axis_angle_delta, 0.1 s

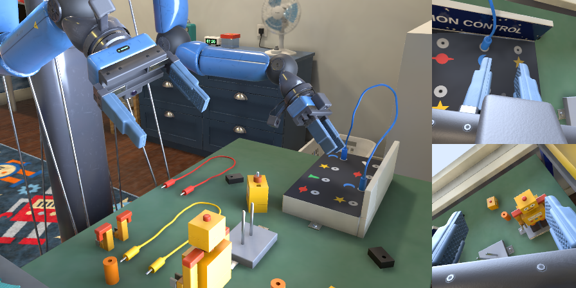R 456 -241 292, 82 -6 -57, -25 -93 -26, 94. L 557 176 132, 73 -29 -62, -18 -96 22, 30. Base. Camera 768 -595 444, -52 77 -38, 83 56 0

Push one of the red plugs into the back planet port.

right position: 0.0 0.0 0.0
left position: -1.9 -0.8 0.8; rotation: -0.90 0.37 0.22 9.2
base: 0.0 0.0 0.0
